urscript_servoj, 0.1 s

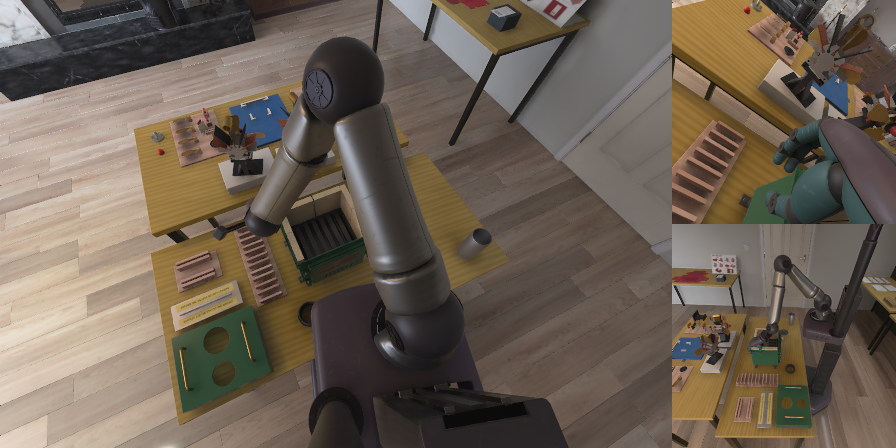R joints -20 50 29 116 58 -38 -46, 426 306 240, 1 1 -100, 96 27 1, 28, tips 15 25 125, 24 68 126, 6 67 125, -10 41 65, -21 39 58. Torso joints 835. Base. Camera 6 146 981, 46 -7 -88, -14 -99 0
servoj([-0.3454, 0.8737, 0.5141, 2.0176, 1.0069, -0.6697, -0.8046])
rq_move(182)
set_thumb([0.015, 0.025, 0.125])
set_index([0.024, 0.068, 0.126])
set_middle([0.006, 0.067, 0.125])
set_ring([-0.010, 0.041, 0.065])
set_little([-0.021, 0.039, 0.058])
set_torso([0.835])
set_base([0.000, 0.000, 0.0000])

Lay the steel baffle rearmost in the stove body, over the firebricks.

servoj([-0.5080, 0.9928, 0.5396, 1.9241, 1.0840, -0.7747, -0.7825])
set_ring([-0.010, 0.040, 0.066])
set_little([-0.021, 0.039, 0.059])
